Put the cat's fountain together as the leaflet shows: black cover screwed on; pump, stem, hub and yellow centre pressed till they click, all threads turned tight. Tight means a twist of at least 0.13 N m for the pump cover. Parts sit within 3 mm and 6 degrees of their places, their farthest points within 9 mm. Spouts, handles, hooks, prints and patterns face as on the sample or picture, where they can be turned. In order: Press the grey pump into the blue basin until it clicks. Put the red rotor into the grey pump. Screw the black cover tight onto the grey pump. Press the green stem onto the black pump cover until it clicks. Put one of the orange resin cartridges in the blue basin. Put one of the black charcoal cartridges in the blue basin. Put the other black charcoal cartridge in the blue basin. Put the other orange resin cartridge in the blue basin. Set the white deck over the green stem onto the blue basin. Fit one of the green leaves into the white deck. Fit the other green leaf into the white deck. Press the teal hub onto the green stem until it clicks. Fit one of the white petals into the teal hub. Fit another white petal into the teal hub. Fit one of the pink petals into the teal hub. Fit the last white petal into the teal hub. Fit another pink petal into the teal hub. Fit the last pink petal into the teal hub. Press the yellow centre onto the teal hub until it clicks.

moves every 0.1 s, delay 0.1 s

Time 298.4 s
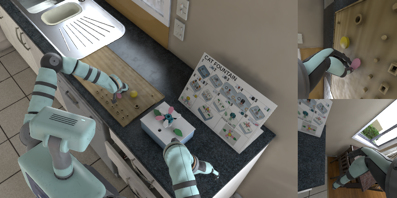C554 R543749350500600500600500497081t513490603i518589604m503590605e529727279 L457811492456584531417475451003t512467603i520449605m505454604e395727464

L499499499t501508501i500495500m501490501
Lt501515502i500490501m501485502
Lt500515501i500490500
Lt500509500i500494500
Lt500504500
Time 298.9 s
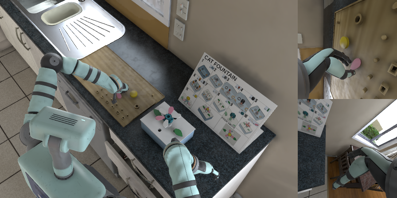C554 R543749350500600500600500497081t513490603i518589604m503590605e529727279 L457812492456584531417475451026t513479605i520441605m506441605e395727464

Lt500501500
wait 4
L499498499
L500495498
L502493497500500499500
L501493497500501497500
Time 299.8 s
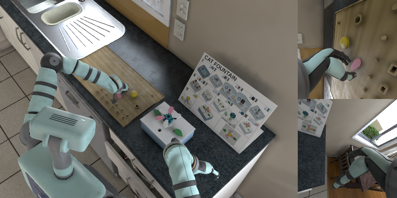C554 R543749350500600500600500497081t513490603i518589604m503590605e529727279 L458811491456584531417475451031t513483604i520439605m506439605e395727464

L499494497499502494500
L497496497498503491500
L496496497498504488500
L496496497498504487500
L496497497498505487500
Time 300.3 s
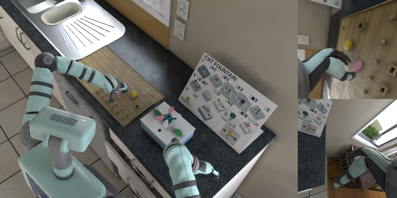C554 R543749350500600500600500497081t513490603i518589604m503590605e529727279 L458809490470590531412486455031t513483604i520439605m506439605e386727464

L497497498498504489500
L497497498498503492500
hold
hold
hold
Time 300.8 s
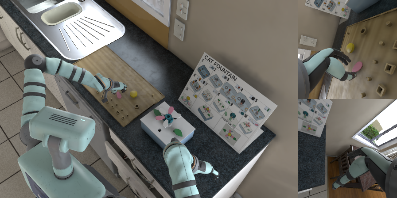C554 R543749350500600500600500497081t513490603i518589604m503590605e529727279 L457808489487595529408500461031t513483604i520439605m506439605e376731465

L500506498500498499500
L500512497500497499500
L499513499
L498510501500499500500
hold
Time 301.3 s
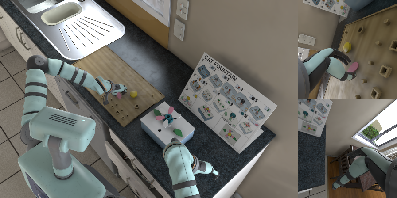C554 R543749350500600500600500497081t513490603i518589604m503590605e529727279 L458813488487595529409500459031t513483604i520439605m506439605e378733466

L499500499
Lt500497500i500502500m500503500
Lt500495500i500504500m500505500
Li500504500m500505500
L499499500t500496500i500504500m500505500
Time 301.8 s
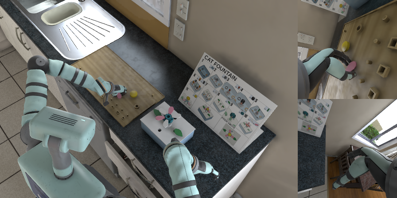C554 R543749350500600500600500497081t513490603i518589604m503590605e529727279 L457814489487595529409500458027t513481604i520440605m506441605e378734467

Lt500496500i500505500m500505500
Lt500496500m500505500
Lt500501500i500505500m500501500
Lt500496499i500502500m499503499
Lt501488496i499505498m499506497
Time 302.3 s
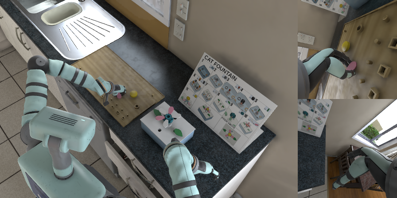C554 R543749350500600500600500497081t513490603i518589604m503590605e529727279 L458814489487595529409500458020t513478605i520444606m506447606e378734467

Lt502481494i499507497m499508496
Lt502481494i499508497m500508496
Li499509497m500509496
hold
Li499509498
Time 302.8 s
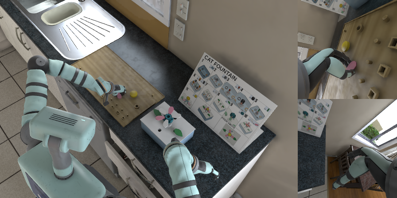C554 R543749350500600500600500497081t513490603i518589604m503590605e529727279 L457814489487595529409500458017t513476604i520445605m506448605e378734467

Lt501482494
hold
hold
L499492500
L500485499
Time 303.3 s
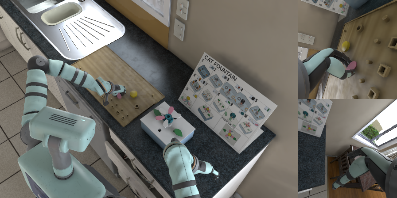C554 R543749350500600500600500497081t513490603i518589604m503590605e529727279 L457814489487595529409500458016t513476604i520445605m506448605e378734467

L502481497
L504479494499499500500e503486495
L512475488498498499500
L520473481497498498500
L527474475496498498500
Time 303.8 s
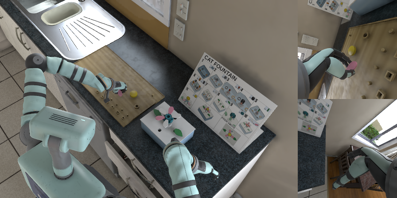C554 R543749350500600500600500497081t513490603i518589604m503590605e529727279 L460804486487595527410500457016t513476604i520445605m506448605e379728464

L532476472495497498500
L534476470495496497500
L533477469495496496500
L532477469495497497500e531485487
L533477469495497497500
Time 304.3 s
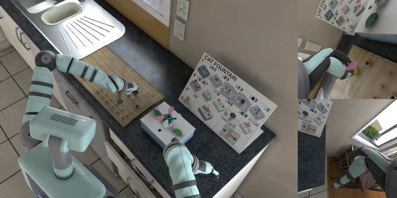C554 R543749350500600500600500497081t513490603i518589604m503590605e529727279 L478791471491598518413501451016t513476604i520445605m506448605e393720460

L533477469495496496500
L533478469495496496500
L533478470495497496500
L533478470495497496500
L533479469495497496500
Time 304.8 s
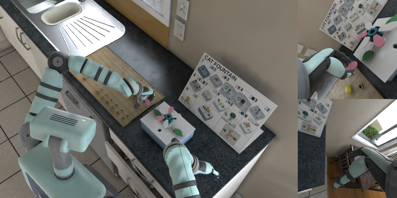C554 R543749349500600500600500497081t513490603i518589604m503590605e529727279 L498780453496600508416501445016t513476604i520445605m506448605e410714452

L533481468495497496500
L534485468495496496500e531499477
L533489470496496496500e530501476
L528495474496497496500e526505481
L521501479497498496500
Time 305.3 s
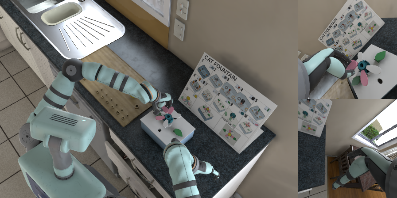C554 R543749349500600500600500497081t513490603i518589604m503590605e529727279 L518771436501600499420500439016t513476604i520445605m506448605e426712439

L514507485498499497500
L509512490498499498500
L505514495
L501514498500500499500t502482494m499508497
L499508499
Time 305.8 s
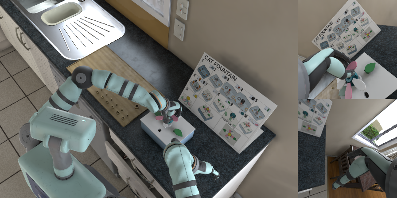C554 R543749349500600500600500497081t513490603i518589604m503590605e529727279 L526776428505600494422501437016t513476604i520445605m506448605e434716435

hold
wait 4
L498498500
hold
hold
L498500500500499500500
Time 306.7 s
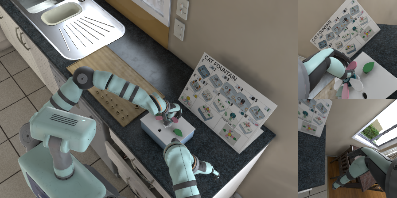C554 R543749349500600500600500497081t513490603i518589604m503590605e529727279 L526778428506600495422501437016t513476604i520445605m505448605e435717435

L497502500
L497504500
L498505500
L499505499
L498504499
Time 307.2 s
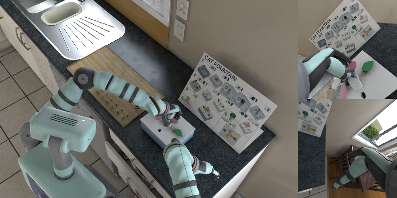C554 R543749349500600500600500497081t513490603i518589604m503590605e529727279 L526781428506600494423501437016t513476604i520445605m505448605e435717435

L498501500
hold
hold
L498499500499500498500
L498498501498500497500t502487496i499507498m500506498
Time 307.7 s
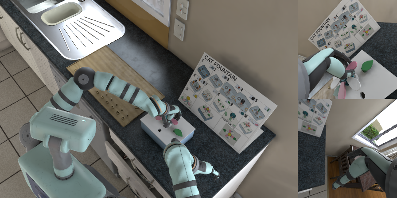C554 R543749349500600500600500497081t513490603i518589604m503590605e529727279 L526782428506600494423501437016t513476604i520445605m505448605e435718435

Lt501496499i500503499m500502499
Lt500501500i500499500m500499500
Lt500501500i500499500m500499500
Lt500501500i500498500m500498500
Lt500502500i500498500m500498500
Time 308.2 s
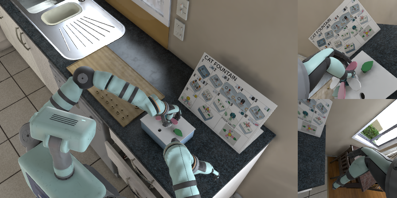C554 R543749349500600500600500497081t513490603i518589604m503590605e529727279 L526782428508599493423502437020t513478604i520443605m505446605e435718436

Lt500503500i500497500m500497500
hold
Lt500501500m500496500
hold
hold
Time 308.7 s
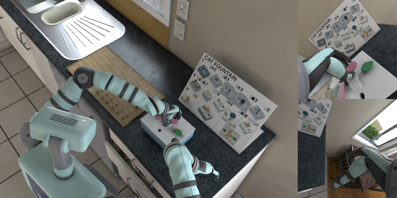C554 R543749349500600500600500497081t513490603i518589604m503590605e529727279 L526782428508599493423502437027t513480604i520440605m506442605e435718436

hold
L498498500t500501500
L498494500502500502500
L499490499504500504500
L499488499505500505500
L499489498504503505500
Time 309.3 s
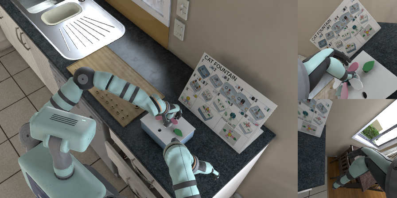C554 R543749350500600500600500497081t513490603i518589604m503590605e529727279 L526779428504600497423501437028t513481604i520440605m506440605e435717434

L499493499503521503500
L498497500501541501500e489523534
L497499501500550500500
L498499502499551499500
L499498501499551499500
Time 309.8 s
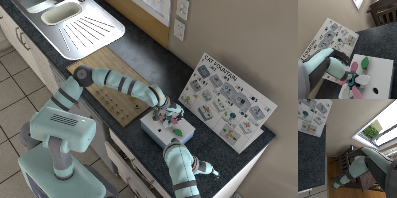C554 R543749350500600500600500497081t513490603i518589604m503590605e529727279 L526777428499600500400499493028t513481604i520440605m506440605e432725444

L499498500500552499500
L499499500500552500500
L498499501500548500500
L493500505502529502500
L488501511505510505500
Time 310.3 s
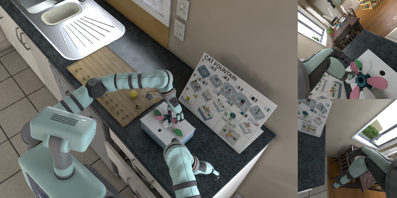C554 R544749349500600500600500497081t513490603i518589604m503590605e529727279 L526777428499600500433499575028t513481604i520440605m506440605e440746446

L486499514507502507500
L487499514506500506500
L492499508504499504500
hold
hold
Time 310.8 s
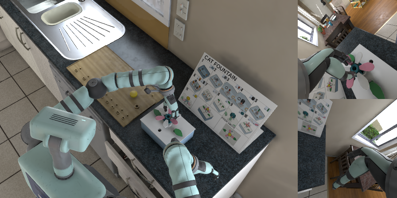C554 R543749350500600500600500497081t513490603i518589604m503590605e529727279 L521778435490599509437486576028t513481604i520440605m506440605e441744444

hold
hold
hold
L497499500
L497499499
hold
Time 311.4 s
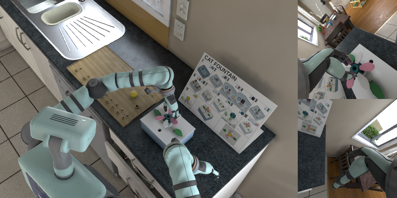C554 R543749349500600500600500497081t513490603i518589604m503590605e529727279 L521778434490599510437486576028t513481604i520440605m506440605e441744444

hold
L498499500
L498500500
L498501499500501500500
L498501499
L498502500
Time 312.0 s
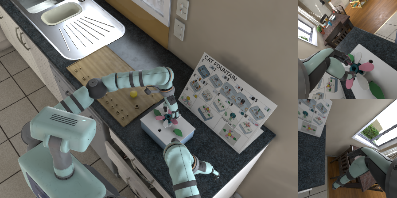C554 R543749349500600500600500497081t513490603i518589604m503590605e529727279 L521779434490599510438486577028t513481604i520440605m506440605e441745444

L498502500
L497502501
hold
L498502501
hold
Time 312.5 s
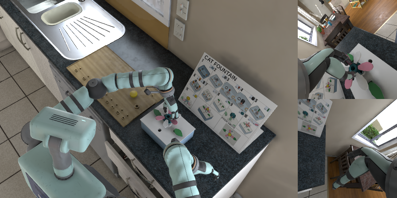C554 R543749349500600500600500497081t513490603i518589604m503590605e529727279 L520780434490599510438486577028t513481604i520441605m505441605e441745444

L498502500
L498502501i499499500
L498502501
L498503500
L498503500
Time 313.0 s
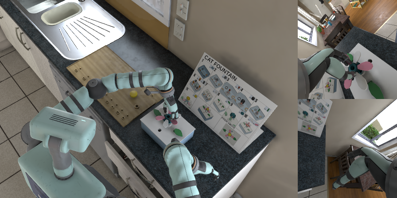C554 R543749349500600500600500497081t513490603i518589604m503590605e529727279 L520780434490599509438486577027t513481604i520441605m505441605e441746444

Lm500498501
L498503501
hold
L499503501499500502500i501498501
L499504501498500504500e509509490
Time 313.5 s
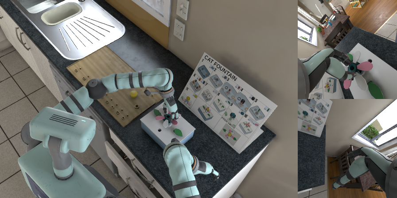C554 R543749349500600500600500497081t513490603i518589604m503590605e529727279 L520781434490599509438487577027t513481604i519441605m505441605e441746445

L498505500502500499500m500498501e498511503
L496504499506500493500e488508516
L497503501501500499500m500497501
L500504503494500508500m500497501
L500503501497500505500i501498500e512506488
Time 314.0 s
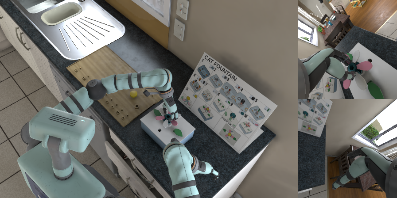C554 R543749349500600500600500497081t513490603i518589604m503590605e529727279 L520781435490599508437487577028t513481604i520440605m505441605e440749446

L498503499503500498500
hold
L496502501502500499500i500497501
L497502500m500496501
Lm500497501
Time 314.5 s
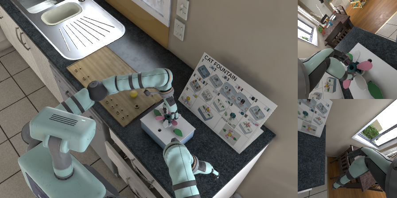C554 R543749350500600500600500497081t513490603i518589604m503590605e529727279 L520781435491599509437487577028t513481604i520440605m505440605e441750445

L499502499
L499496500
L498488501t500503500i500494500m500493501
L495482503t500509501i500491500m500490500
L492481506500498500500t500512500i500489499m500490499
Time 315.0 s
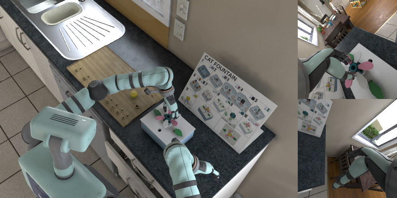C554 R544749350500600500600500497081t513490603i518589604m503590605e529727279 L520778435490599509437486577034t513483604i520436606m505435606e442749445

L488484513499496499500i500493500
L483489521499494499500
L476496530499491499500
L471502538498490498500
L468509542498489497500
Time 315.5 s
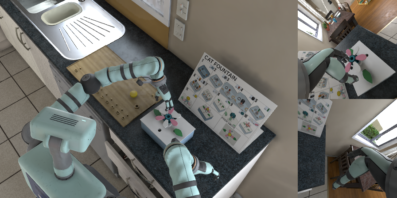C554 R543749349500600500600500497081t513490603i518589604m503590605e529727279 L512773446491599507428489569053t513493604i520428606m505427605e433747452

L468512542498488498500
L468514540498489498500
L468516540499489498500e464511518
L469517540499488498500
L469518540499488497500
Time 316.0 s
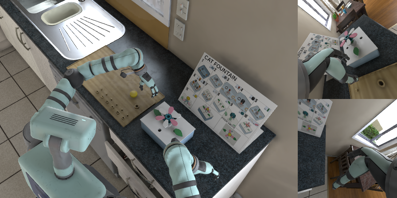C554 R543749349500600500600500497081t513490603i518589604m503590605e529727279 L495782469495600502415495552053t513493604i520428606m505427605e412754466

L470521539499489497500
L472524537499490498500
L476527530499492498500
L482527523500493499500
L488525514
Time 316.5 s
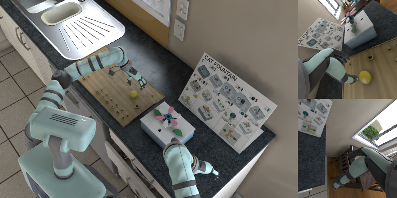C554 R543749350500600500600500497081t513490603i518589604m503590605e529727279 L480795489500600499406500535053t513493604i520428606m505427605e395763471

L494522507500498499500
L497512502
hold
hold
hold
hold
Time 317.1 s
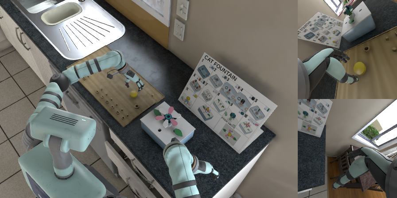C554 R543749350500600500600500497081t513490603i518589604m503590605e529727279 L478803492500600499405501532053t513493604i520428606m505427605e391768471

L500499499
L501499499
hold
hold
hold
L498505495
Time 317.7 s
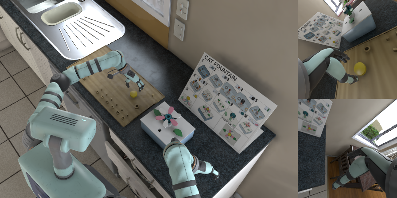C554 R543749350500600500600500497081t513490603i518589604m503590605e529727279 L479803492500600499405501532053t513493604i520428606m505427605e392768471

L496511492501500500500
L496512493
L497511496
L499512498
L499511499
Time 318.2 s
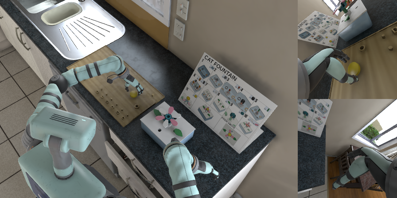C554 R543749350500600500600500497081t513490603i518589604m503590605e529727279 L477810490500600500405500532053t513493604i520428606m505427605e389771471

L499505499
hold
hold
Lt500493500i500504499m500505500
L499499500
Li500505500m500505500
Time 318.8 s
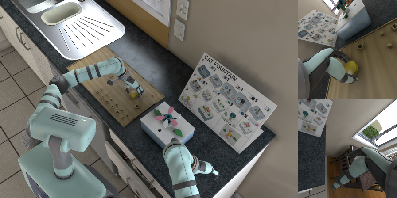C554 R543749350500600500600500497081t513490603i518589604m503590605e529727279 L478812489500600500405500532048t513490604i520430605m505430605e389773470

Lt500495500i500505500m500505500
Li500505500m500505500
Lt500497500i500505500m500505500
Lt500501500i500500501m500505500
Lt500497500i499500500m500501500
Lt501492499i500502499m500501499
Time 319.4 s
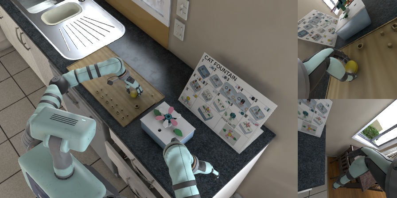C554 R543749350500600500600500497081t513490603i518589604m503590605e529727279 L478812490500600500405500532037t513486604i520436605m505437605e390773470

Lt501489499i500504499m500502499
Lt500493499i500503500
Lt500493499i499505500m500505499
hold
hold
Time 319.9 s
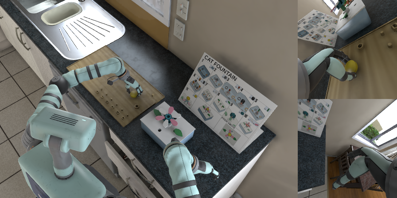C554 R543749350500600500600500497081t513490603i518589604m503590605e529727279 L478812490500600500405500532036t513484604i520436605m505436605e390773470

L499491499t501492499
L500483498t501491499
L502477496
L504473492500499500500
L511470483500498500500e507483500
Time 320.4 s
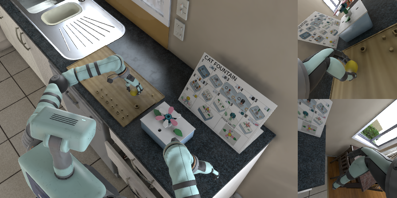C554 R543749350500600500600500497081t513490603i518589604m503590605e529727279 L478806489500600500405500532035t513485604i520436605m505437605e390770471

L518468475500497500500t500490498e513480500
L524468468500496500500i500505499
L527471463500496500500
L528472461500496500500t501490498m500505499
L528474461499496500500
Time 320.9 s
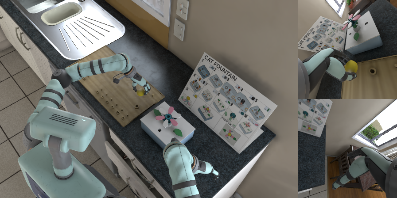C554 R543749350500600500600500497081t513490603i518589604m503590605e529727279 L489790475500600501403500526035t512484604i520436605m505436605e397760470

L529474461499496500500
L529474460500496499500
L529475460500496499500
L528478460500495500500
L528483461500495500500
